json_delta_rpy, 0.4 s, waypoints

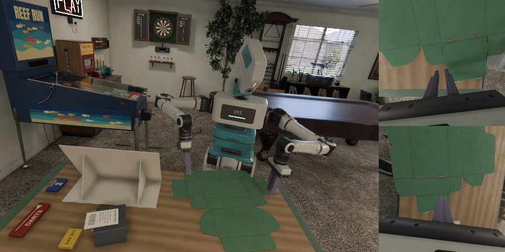R 550 -169 937, 20 22 -96, 94 24 25, 0. L 443 242 881, 1 -2 -100, -91 -42 1, 19. Base. Camera 1401 43 1548, -89 -24 -38, -30 95 9

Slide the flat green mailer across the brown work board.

{"right": {"position": {"x": 79.6, "y": 20.9, "z": -57.9}, "rotation": {"roll": -8.4, "pitch": -3.1, "yaw": 9.2}}, "left": {"position": {"x": 3.2, "y": 2.3, "z": -8.0}, "rotation": {"roll": 1.6, "pitch": 0.2, "yaw": 1.0}, "grip": 0.00}, "base": {"forward": 0.1, "left": 0.2, "turn_left": 0.0}}
